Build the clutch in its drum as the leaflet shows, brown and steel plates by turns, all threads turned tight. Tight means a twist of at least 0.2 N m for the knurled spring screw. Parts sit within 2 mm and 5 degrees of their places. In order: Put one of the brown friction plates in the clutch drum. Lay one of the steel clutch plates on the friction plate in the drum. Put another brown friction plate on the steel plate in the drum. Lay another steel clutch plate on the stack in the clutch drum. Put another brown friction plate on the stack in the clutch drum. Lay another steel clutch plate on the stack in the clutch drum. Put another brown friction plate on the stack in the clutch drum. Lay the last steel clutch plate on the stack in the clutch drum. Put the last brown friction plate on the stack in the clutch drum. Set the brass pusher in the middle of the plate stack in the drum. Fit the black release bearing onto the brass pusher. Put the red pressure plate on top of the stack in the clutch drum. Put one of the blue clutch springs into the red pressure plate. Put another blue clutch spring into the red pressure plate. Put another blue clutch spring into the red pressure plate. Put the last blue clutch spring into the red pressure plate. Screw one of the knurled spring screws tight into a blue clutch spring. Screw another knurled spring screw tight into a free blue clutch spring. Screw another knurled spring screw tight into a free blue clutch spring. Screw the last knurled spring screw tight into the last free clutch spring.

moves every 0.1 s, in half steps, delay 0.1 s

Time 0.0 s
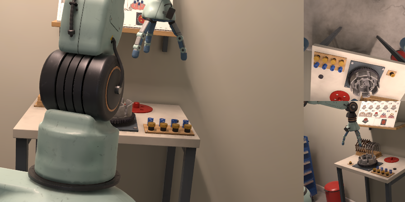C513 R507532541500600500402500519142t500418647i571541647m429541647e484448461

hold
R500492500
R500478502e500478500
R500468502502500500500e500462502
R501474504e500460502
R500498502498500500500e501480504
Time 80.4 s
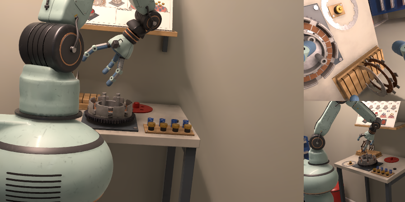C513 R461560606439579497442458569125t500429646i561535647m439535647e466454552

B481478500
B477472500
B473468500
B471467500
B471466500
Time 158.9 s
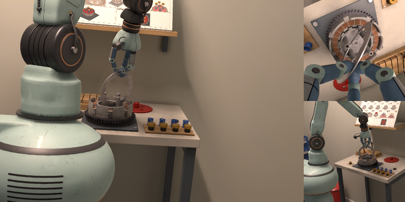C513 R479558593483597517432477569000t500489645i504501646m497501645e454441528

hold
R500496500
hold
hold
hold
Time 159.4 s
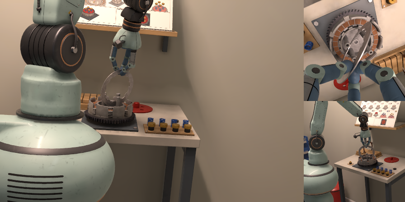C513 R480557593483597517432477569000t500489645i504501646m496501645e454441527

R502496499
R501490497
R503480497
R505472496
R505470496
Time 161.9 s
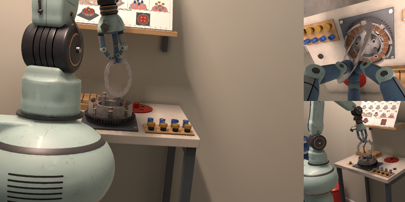C513 R474547592522597503421516559000t500489645i504501646m497501645e446438520

R477512503490490472500
R477512503490490472500
R477514503491490474500
R477514503491490474500
R477514503490490472500
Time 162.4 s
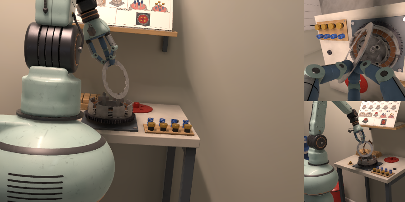C513 R469550593547588497423542549000t500489645i504501646m497501645e443440527

R477514503490490472500
R477514503492488471500
R479514503492488471500
R479514503490490472500
R478514505490490472500
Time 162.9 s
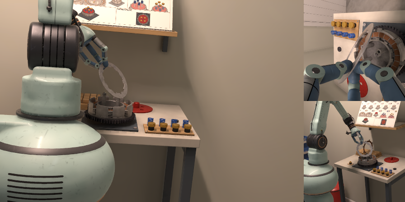C513 R464554594569572496434565536000t500489645i504501646m497501645e437444539

R478514505490490472500
R479514503490490474500
R478516501491490474500
R479516503492490471500
R479516503491490469500
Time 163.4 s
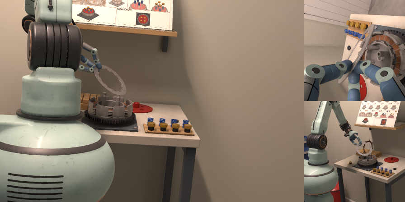C513 R459557595585552497450583524000t500489645i504501646m497501645e427452551

R479514503490490472500
R481514502490490472500
R481516502490490472500
R482516504490490472500
R481514502490490472500
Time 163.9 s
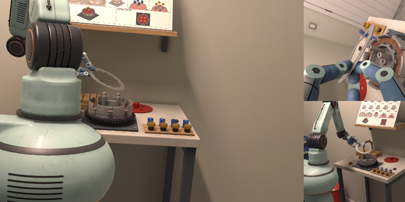C513 R453560596596527502473596512000t500489645i504501646m497501645e415465562

R481514502492490471500
R481514502492490473500
R484514503491490475500
R489510500494494481500
R494506501497496488500
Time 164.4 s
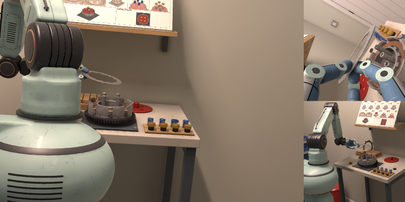C513 R449563597599505509495600503000t500489645i504501646m497501645e404478569

R496502502498498495500
hold
hold
R502512499
R504526500
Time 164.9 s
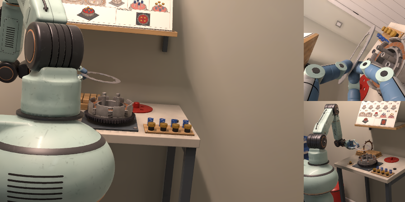C513 R448564598599500511500600500000t500489645i504501646m497501645e403482570

R505534502
R505536502
R505536502
R505532502
R503524501
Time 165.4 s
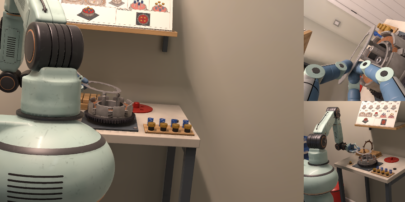C513 R449573598599500511500600501000t500489645i504501646m497501645e401489574

R500516500
R500512500
R500508500
R500504500
Rt500518489
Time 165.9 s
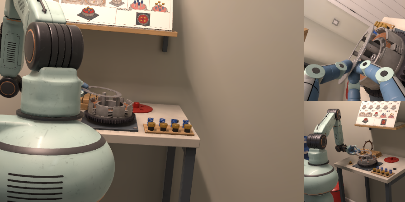C513 R449577598599500511500600501000t500489645i504501646m497501645e400493576

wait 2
R502502499t500515492i479488484m520489485
R502508499t500513493i481490486m518490487
R500512500t500511494i484491489m515492490
R500512500t500510495i485492490m514493491
R500510500t500509496i486493491m513493492
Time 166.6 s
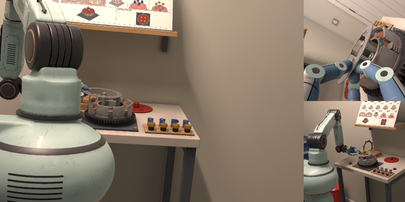C513 R450579598599500511500600501000t500489645i504502646m496502645e400495576

R500510500t500508496i487493491
R500512500m512493492
R500512500i488493492
R500512500t500508496m512494492
R500512500
